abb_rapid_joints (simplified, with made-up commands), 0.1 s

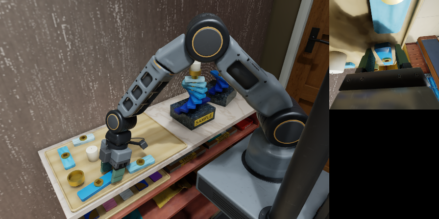R joints -45 39 104 35 28 -80, 376 385 29, -4 34 -94, -99 -10 1, 51. Torso joints 451. Base. Camera -124 563 581, 66 -53 -53, -63 -78 -1
MoveAbsJ [-44.8,39.5,103.9,34.6,28.5,-80.4], v10, fine, tool0;
g_MoveTo 51.2;
Set_torso [451.3];
Set_base [0.0,0.0,0.0];

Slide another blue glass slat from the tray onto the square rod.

MoveAbsJ [-44.8,39.7,103.8,34.7,28.3,-80.6], v20, fine, tool0;
g_MoveTo 11.2;
